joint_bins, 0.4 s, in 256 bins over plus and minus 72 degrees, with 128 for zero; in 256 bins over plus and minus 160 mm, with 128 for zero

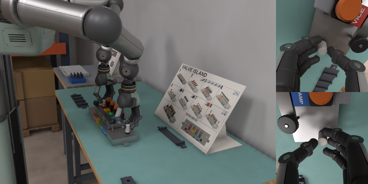R joints 84 36 -108 107 -71 -12 137, 457 -166 75, 0 0 -100, 92 39 0, 18, tips 0 -17 145, 23 8 144, 0 18 147, -23 8 144. L joints 96 24 -129 126 -56 -15 -140, 350 128 74, 0 1 -100, -82 -57 0, 18, tips 0 18 146, 23 -10 145, 0 -17 148, -23 -10 144. Torso joints 871. Base. Camera 399 -1098 534, 10 94 -32, 100 -9 4

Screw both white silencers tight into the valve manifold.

136 125 117 129 136 132 42 58 128 124 128 128 138 130 128 132 128 128 138 130 121 132 137 127 119 127 216 60 128 133 128 128 120 129 128 124 127 128 120 130 127 128 128 128
